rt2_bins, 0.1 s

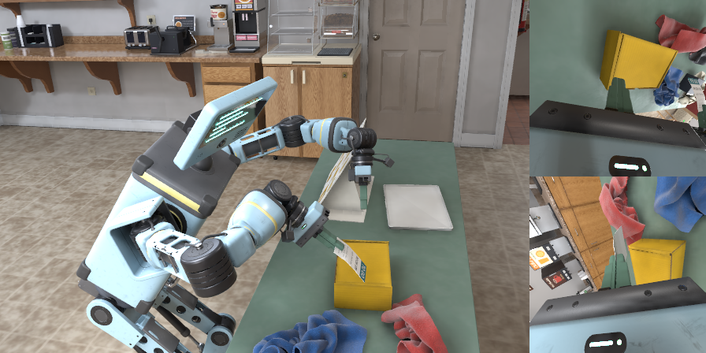R 556 -203 230, 78 -4 -62, -62 2 -78, 0. L 619 119 187, 6 -43 -90, 1 -90 43, 0. Base. Camera 608 -1392 952, -18 90 -40, 98 17 -5

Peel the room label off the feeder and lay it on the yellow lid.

0 133 145 128 128 128 129 255 128 128 128 128 128 128 255 128 128 128
